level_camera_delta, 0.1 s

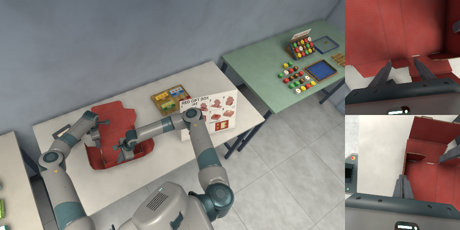R -153 1380 570, -31 94 -13, -39 0 92, 2. L -306 1378 699, 0 100 1, 39 1 -92, 81. Base. Camera 1438, 10 83 56, 99 -12 0

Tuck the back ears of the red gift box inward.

R500506501500501500498 L509486478499500499499 B500500500
